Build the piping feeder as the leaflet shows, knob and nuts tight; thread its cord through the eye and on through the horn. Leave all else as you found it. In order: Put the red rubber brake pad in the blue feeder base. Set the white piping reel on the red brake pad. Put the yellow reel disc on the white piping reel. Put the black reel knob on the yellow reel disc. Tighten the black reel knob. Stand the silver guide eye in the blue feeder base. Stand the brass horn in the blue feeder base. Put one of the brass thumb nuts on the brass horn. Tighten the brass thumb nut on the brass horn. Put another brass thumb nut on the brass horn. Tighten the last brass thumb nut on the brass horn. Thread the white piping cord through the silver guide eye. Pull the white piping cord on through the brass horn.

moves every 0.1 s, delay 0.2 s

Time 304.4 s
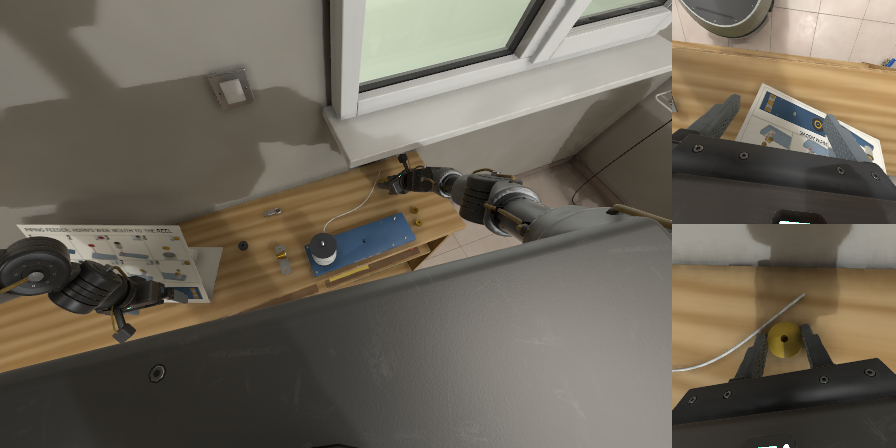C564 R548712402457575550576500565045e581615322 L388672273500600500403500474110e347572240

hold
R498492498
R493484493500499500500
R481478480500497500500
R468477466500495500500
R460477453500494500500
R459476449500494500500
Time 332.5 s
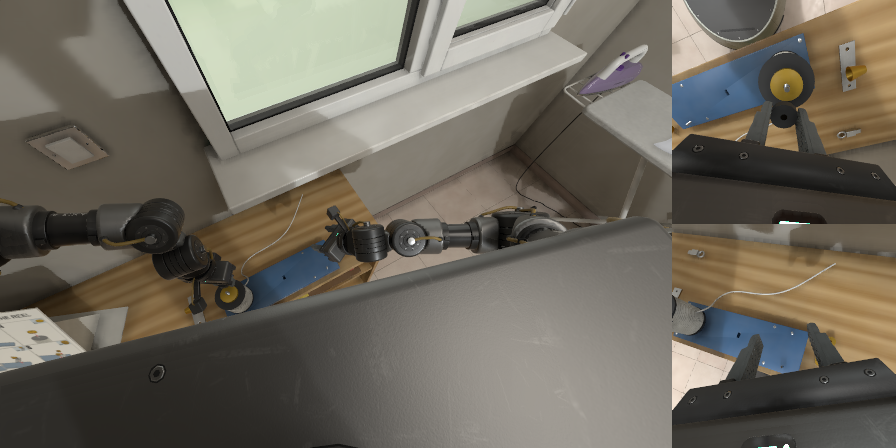C564 R489673323444575536555500584060e597623305 L425675289500600500400500503032e370580281

hold
L501500496
L500501488
L499504483
L499507483
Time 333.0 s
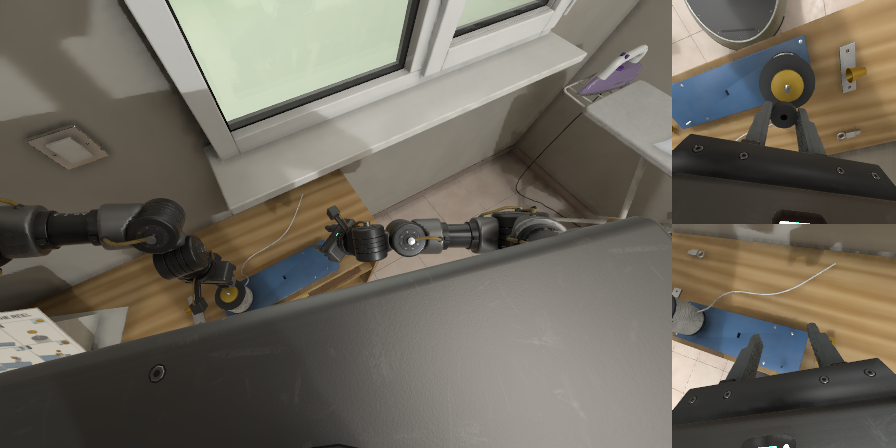C564 R489673323444575536555500584060e597623305 L425675288500600500400500502032e370580281

L499509489
L500508495
L500506499
L501505500
L500504500
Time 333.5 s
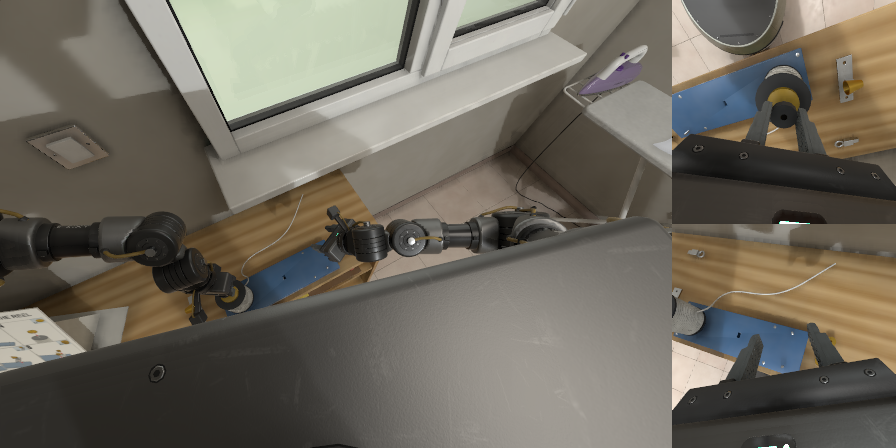C564 R489673323444575536555500584060e597623305 L425678283500600500400500502032e370584279

hold
hold
hold
L500502500
L500504500
L500505500
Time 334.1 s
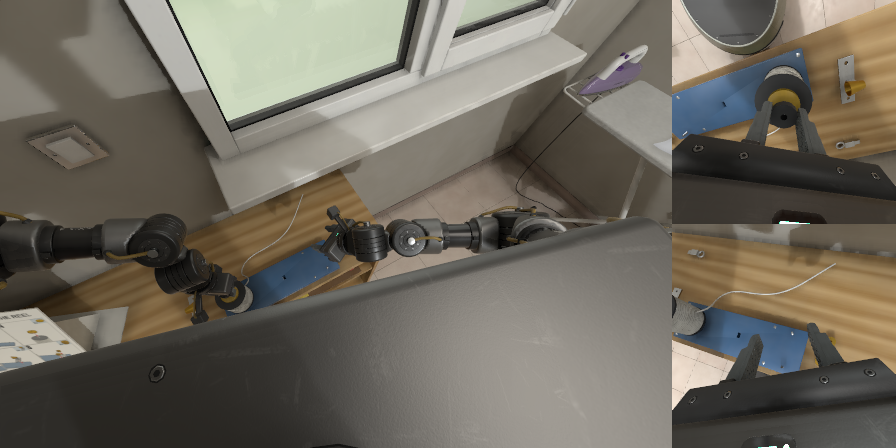C564 R489673323444575536555500584060e597623305 L425679283500600500400500502032e370584278

L501504500
hold
hold
L500500499
hold
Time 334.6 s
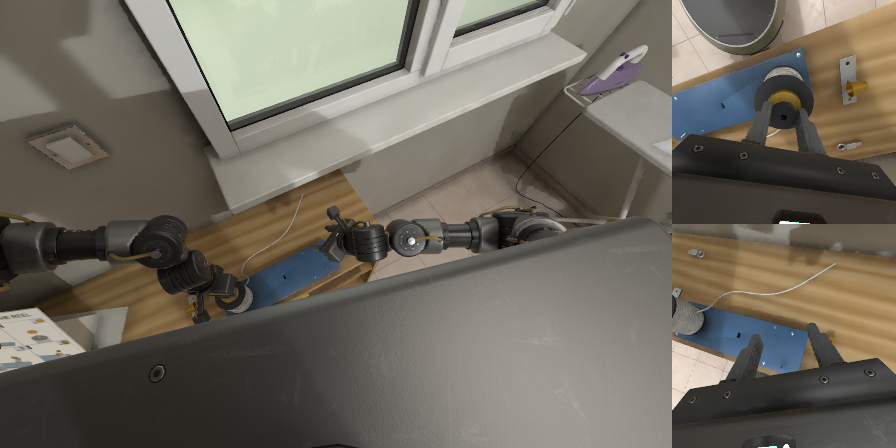C564 R489673323444575536555500584060e597623305 L425681283500600500400500502032e370586278

hold
L500500499500522500500
L500499499500545500500e500495503
L500499500500560500500
L500499500500563500500
L500499500500562499500e500493504
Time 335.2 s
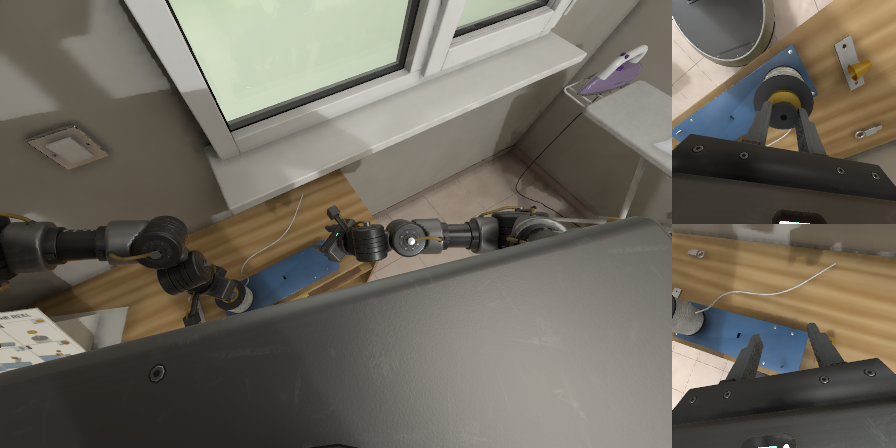C564 R489673323444575536555500584060e597623305 L425681283500600500407500536032e370585278

L500499500500563499500
L500499500500563500500
L500499500500562500500e502493506
L500499500500562500500
L500499500500562500500
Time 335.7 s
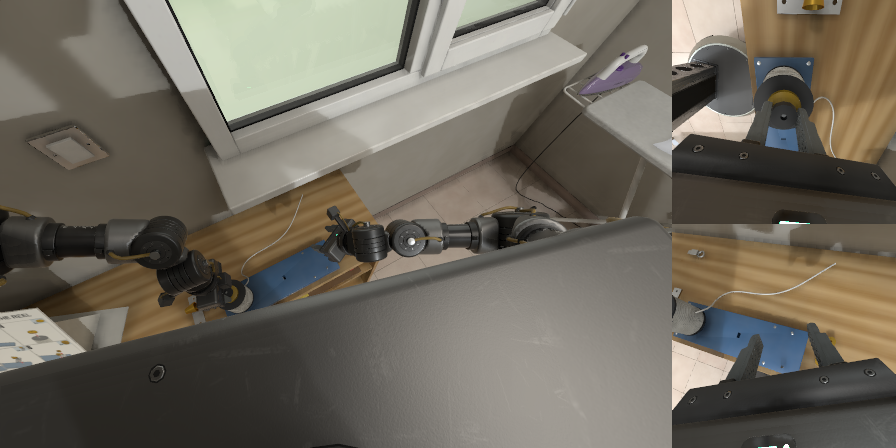C564 R489673323444575536555500584060e597623305 L425681283500600500490500599032e371582281

L500499500500563500500
L500499500500563500500e503493507
L500499500500563500500
L500499500500563500500
L500499500500562500500e501500500
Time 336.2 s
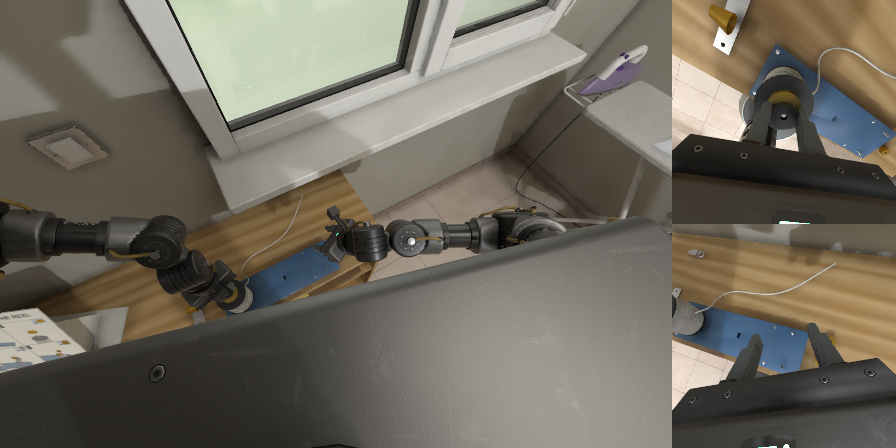C564 R489673323444575536555500584060e597623305 L425681284500600500572500570032e371580283

L500499499500562500500
L500499499500563500500
L500499499500562500500
L501499499500563500500e501500501
L500499499500563500500e499503497
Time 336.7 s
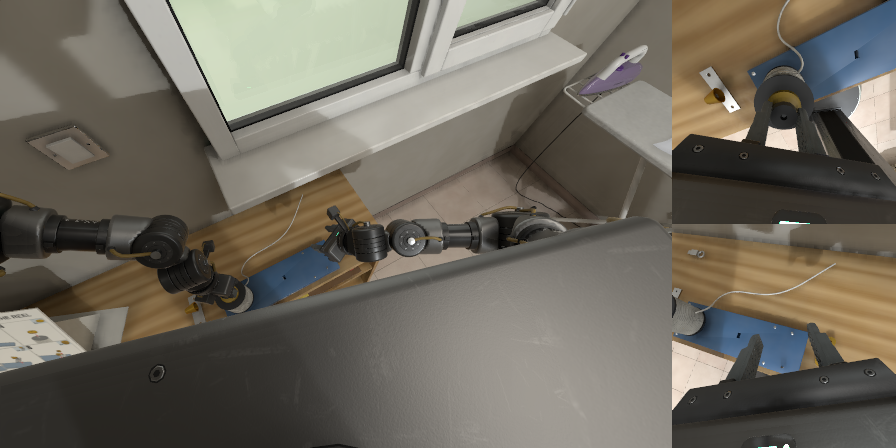C564 R489673323444575536555500584060e597623305 L425682284500600500595500468032e372579284

L500499499500563500500
L500499499500562500500
L500499499500563500500
L500499499500562500500e500501499
L500499499500563500500
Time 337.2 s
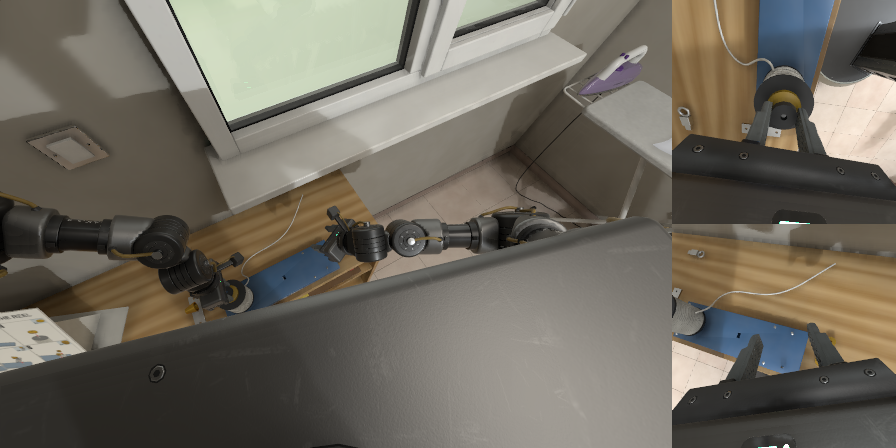C564 R489673323444575536555500584060e597623305 L426682284500600500534500406032e372579284

L500499499500562500500
L500499499500562500500
L500499499500558500500
L500499499500540500500
L500499499500520500500
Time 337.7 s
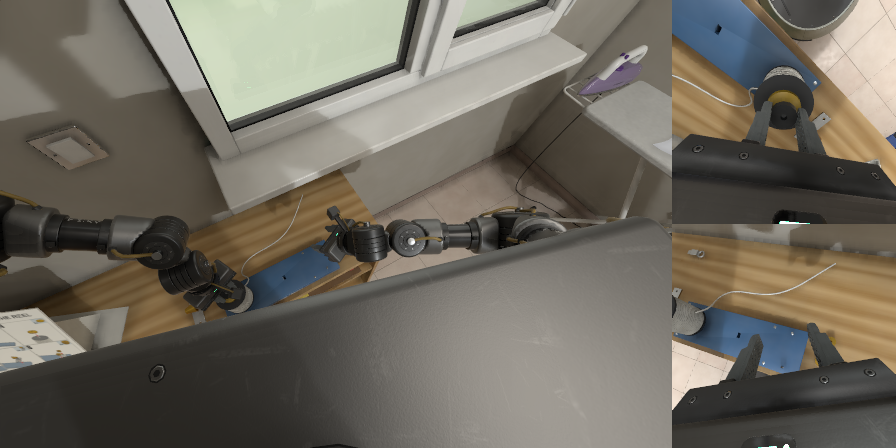C564 R489673323444575536555500584060e597623305 L425682283500600500432500426032e373579285

hold
hold
hold
L500499500500500500514
L500499500500500500510
hold
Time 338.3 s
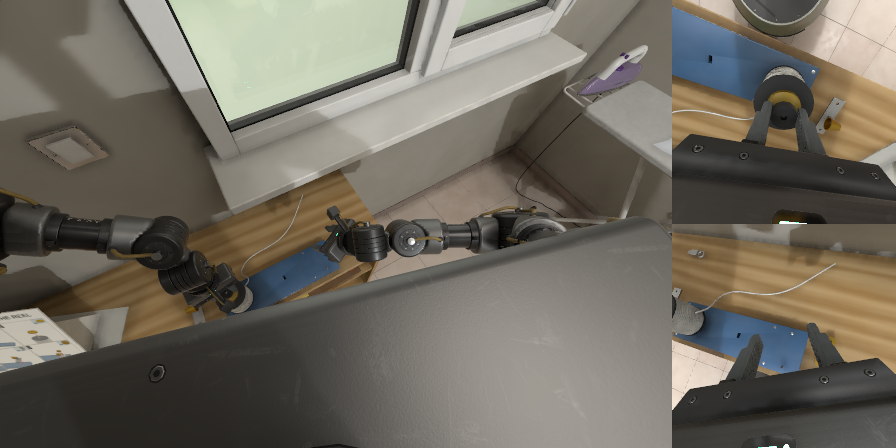C564 R489673323444575536555500584060e597623305 L425682283500600500420500439032e373578285

hold
L500500500500495500500
L500499500500486500500
L500498500500472500500
L499498500500456500500
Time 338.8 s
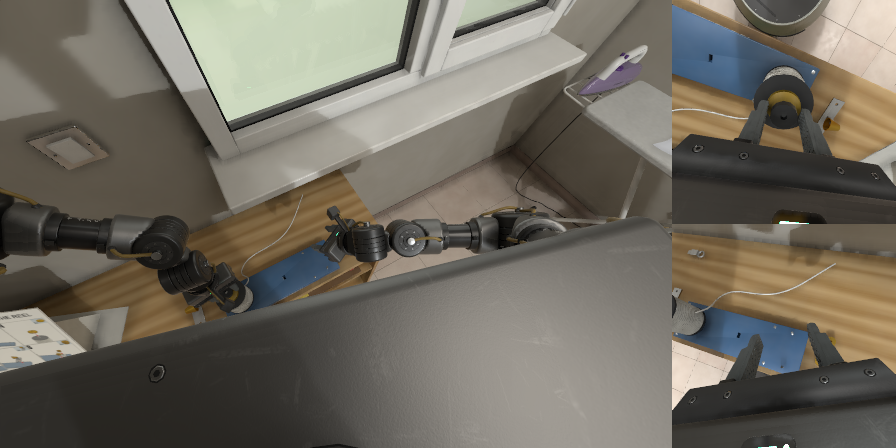C564 R489673323444575536555500584060e597623305 L425681283500600500425500434042e373578285

L499498500500445500500e498502497
L500499500500439500500
L500499500500437500500
L500500500500436500500
L500500500500436500500
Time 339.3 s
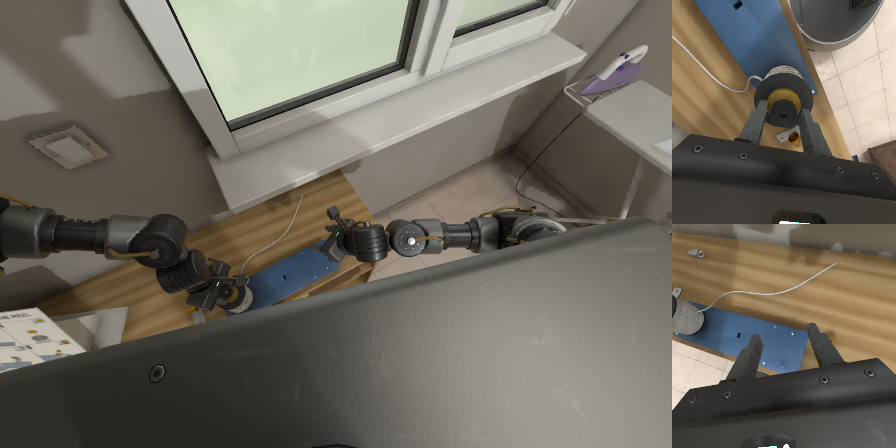C564 R489673323444575536554500584060e597623305 L425680283500600500499500400042e372580283

L500500499500436500500e499504496
L500500500500436500500
L501500501500436500500
L500500500500436500500
L500500500500436500500
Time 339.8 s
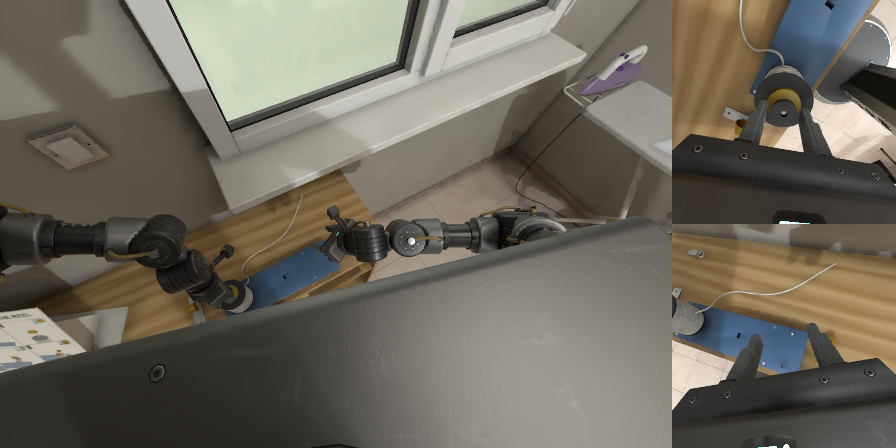C564 R489673323444575536555500584060e597623305 L425681283500600500585500447042e370582281

L500500500500436500500
L500500500500436500500e500504497
L500500500499436500500
L500499500500436500500
L500500500500437500500
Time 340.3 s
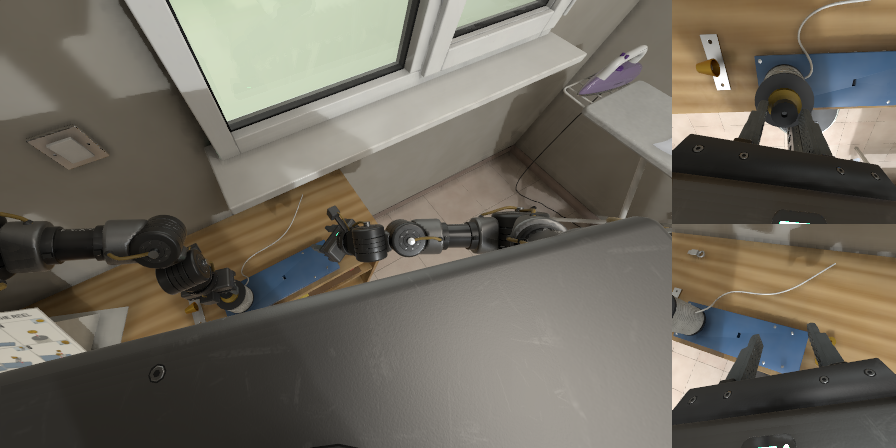C564 R489673323444575536555500584060e597623305 L425681283501600500589499545042e370585278

L500500499500437501500
L500500500499436500500e501503498
L500500500499436500500
L501500500500436500500
L501500500500436500500
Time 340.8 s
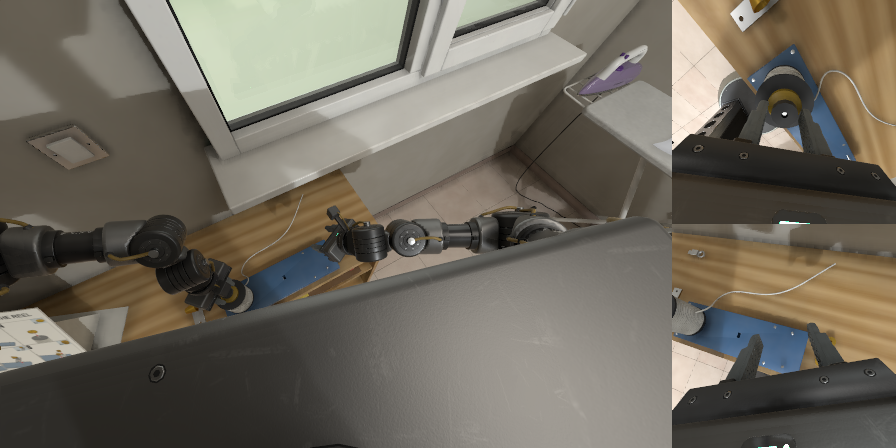C564 R489673323444575536555500584060e597623305 L425681283500600500518500598042e369587276

L500500500500437500500e500504497
L499500500500436500500
L500500500500437500500
L500500500500436500500
L500500500500438500500
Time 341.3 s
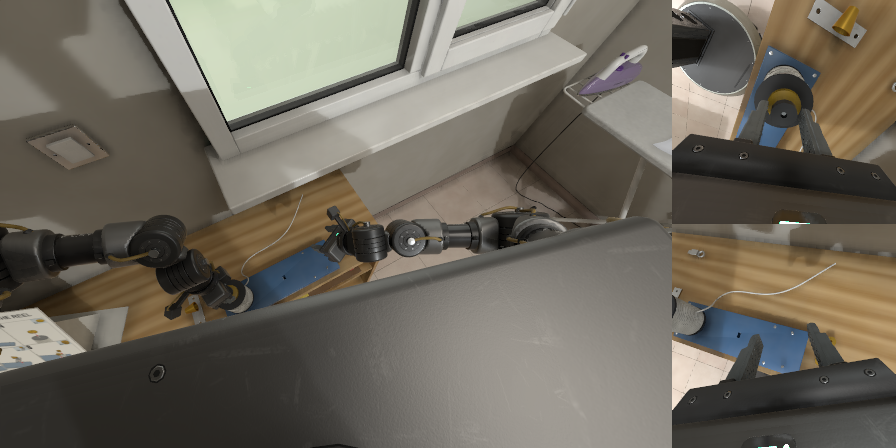C564 R489673323444575536555500584060e597623305 L425681283500600500419500559042e369589274

L500501500500443500500e501503498
L500502499500453500500
L500502500500467500500
L500501500500481500500
L500500500500492500500
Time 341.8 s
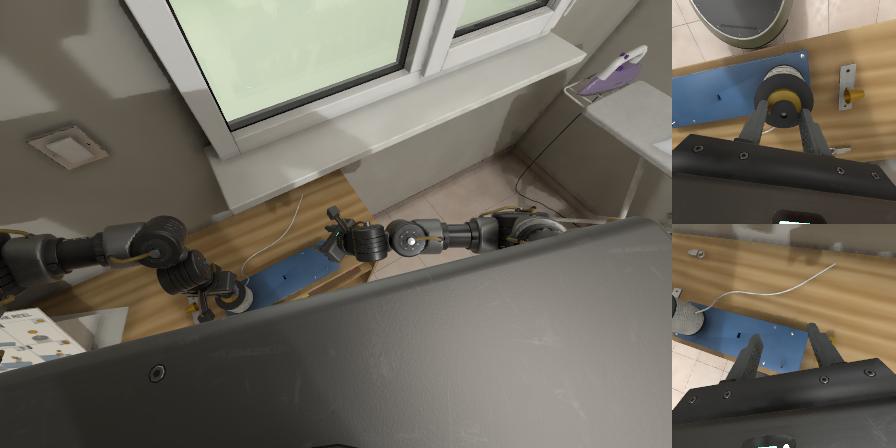C564 R489673323444575536555500584060e597623305 L425681283500600500402500480042e369591272

L500500500500498500460
L500500499500500500460
L500500500500500500460
L500500500500500500466
hold
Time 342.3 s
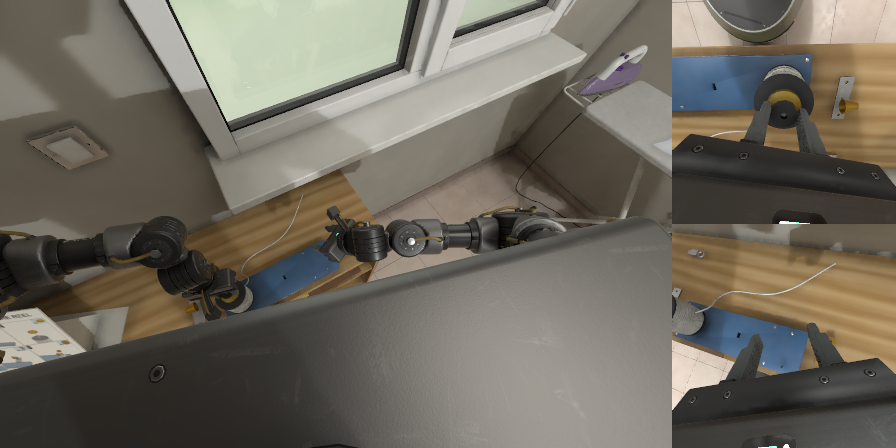C564 R489673323444575536555500584060e597623305 L425681283500600501404500473033e369592272

hold
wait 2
L500500500500522500500
L500500500500544500500
L500501500500559500500e500495505
L500501500500561500500
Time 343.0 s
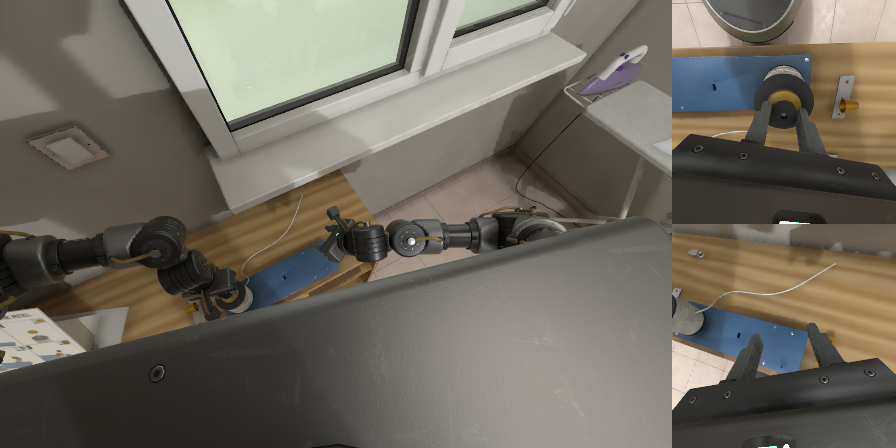C564 R489673323444575536555500584060e597623305 L425681284500600501401500487033e369591272

L500501500500562500500
L500501500500561500500
L500501500500561500500
L500501500500562500500e501493506
L500501500500561500500
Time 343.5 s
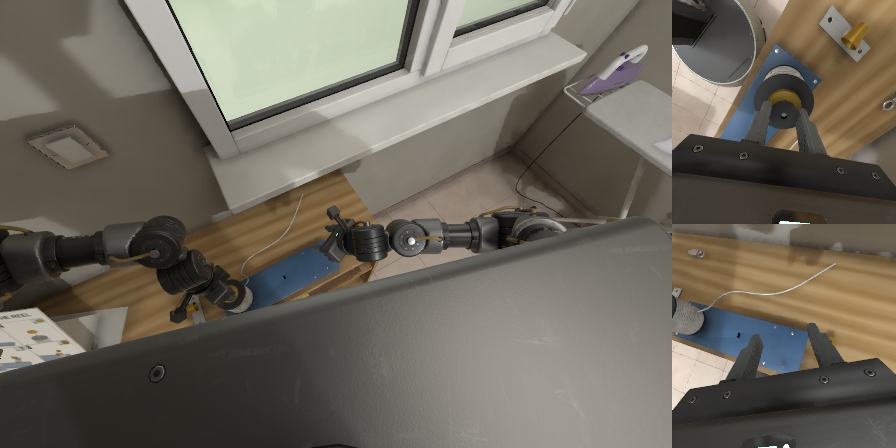C564 R489673323444575536555500584060e597623305 L425681284500600500434500575033e369589274

L500501500500561500500
L500501500500561500500
L500501500500561500500
L500501500500561500500e502495506
L500501500500561500500
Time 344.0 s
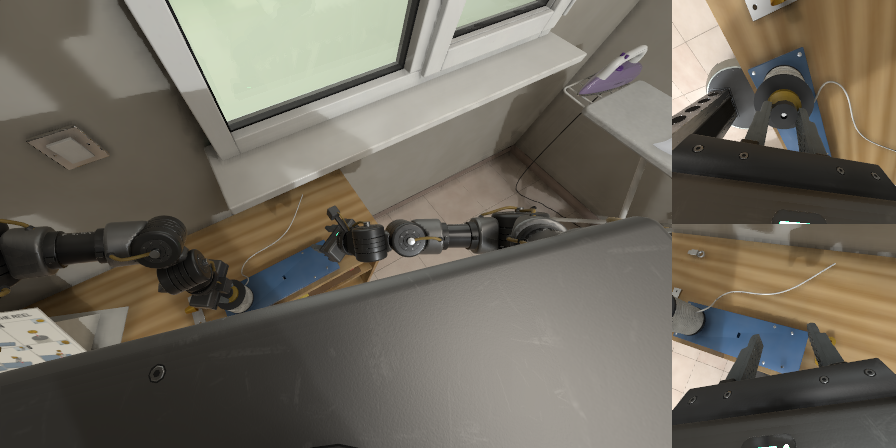C564 R489673323444575536555500584060e597623305 L425681284500600500526500597033e369587276

L500501500500562500500
L500501500500562500500
L500501500500562500500e502494506
L500501500500561500500
L500501500500561500500
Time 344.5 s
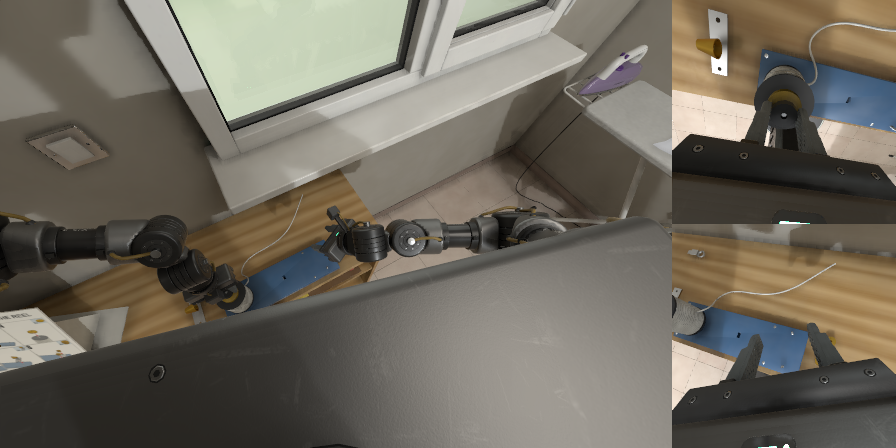C564 R489673323444575536555500584060e597623305 L425681284500600500595500532033e370584279

L500501500500561500500
L500501500500561500500e502495506
L500501500500561500500
L500501500500561500500
L500501500500561500500e502494506
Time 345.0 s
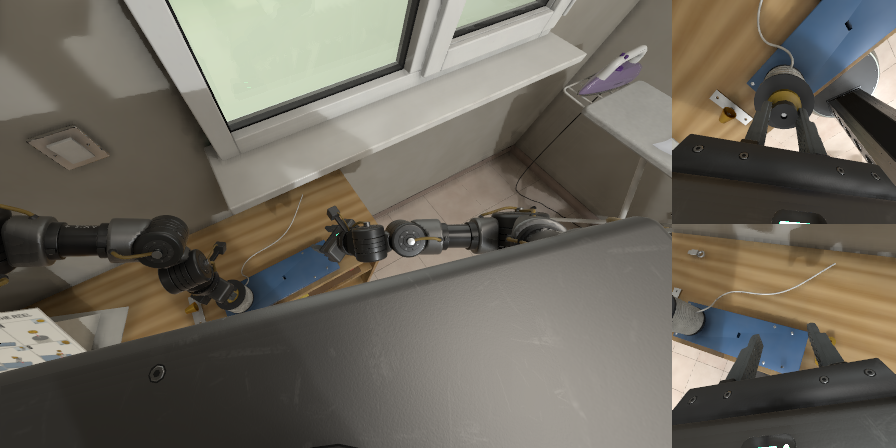C564 R489674323444575536555500584060e597623305 L425682284500600500579500439033e371582282

L500501500500561500500
L500501500500561500500
L500501500500562500500
L500501499500562500500e503494506
L500501499500561500500
